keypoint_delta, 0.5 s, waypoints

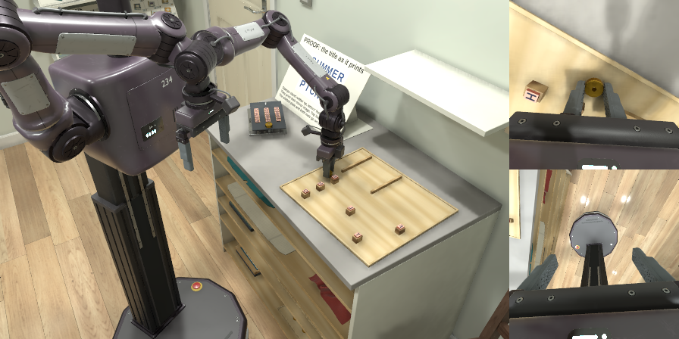R -128 578 812, 0 100 0, -59 0 -81, 110. L 212 982 1233, 1 100 1, 54 -1 84, 27. Base. Camera 1004, -3 62 79, 100 4 0

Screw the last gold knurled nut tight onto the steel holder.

R500500500500500500500500500 L498473503493500490506499509
